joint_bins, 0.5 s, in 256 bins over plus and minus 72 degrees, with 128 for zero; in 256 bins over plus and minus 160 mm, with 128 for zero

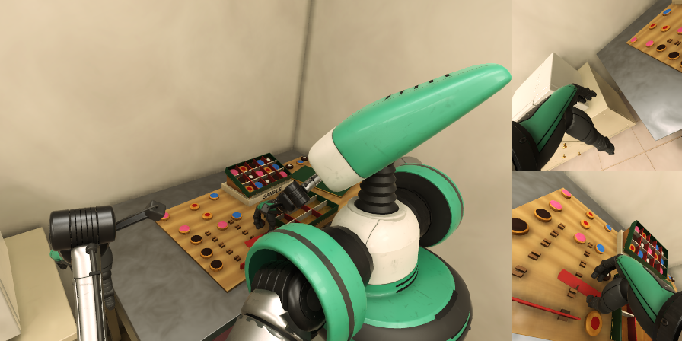R joints 116 44 -121 132 45 -72 103, 446 -98 51, 3 -1 -100, 100 -5 3, 35, tips 15 22 124, 24 72 125, 7 72 125, -10 40 66, -21 40 59. L joints -26 60 77 133 85 -97 13, 334 428 247, 0 0 -100, -100 0 0, 96, tips 15 12 123, 21 -106 124, 4 -106 125, -13 -107 122, -28 -104 102. Torso joints 206. Base. Camera -135 485 689, 66 -60 -45, -65 -76 6

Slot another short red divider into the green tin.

123 126 126 125 122 129 130 92 128 128 128 128 128 128 128 128 128 128 128 128 128 128 128 128 128 128 128 128 128 128 255 128 128 128 128 128 128 128 128 128 128 128 128 128 128 128 128 128 128 128
